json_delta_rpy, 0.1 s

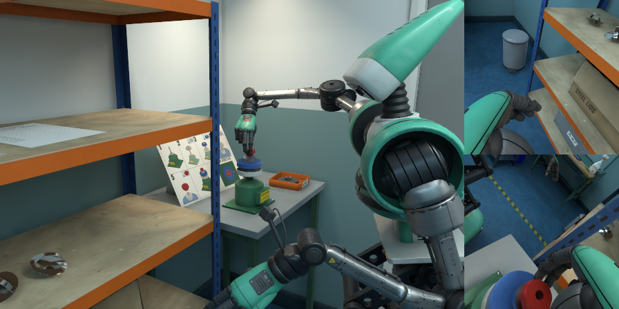R 507 -436 229, -1 -1 -100, 0 100 -1, 36, tips 14 23 123, 24 75 125, 6 74 124, -10 40 63, -21 39 57. L 416 304 75, 52 -47 -71, -53 -83 16, 96, tips 15 12 123, 21 -106 124, 4 -106 125, -13 -107 122, -28 -104 102. Base. Camera 246 1008 569, 22 -95 -24, -97 -22 0

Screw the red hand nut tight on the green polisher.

{"right": {"position": {"x": -0.6, "y": -0.4, "z": 0.0}, "rotation": {"roll": 0.0, "pitch": -0.1, "yaw": -11.8}, "grip": 0.22, "thumb": {"thumb_x": 0.5, "thumb_y": 1.3, "thumb_z": -0.6}, "index": {"index_x": -0.3, "index_y": -1.6, "index_z": -0.1}, "middle": {"middle_x": 0.0, "middle_y": -1.6, "middle_z": -0.1}, "ring": {"ring_x": 0.0, "ring_y": -0.1, "ring_z": -0.9}, "little": {"little_x": -0.3, "little_y": 0.1, "little_z": -1.0}}}
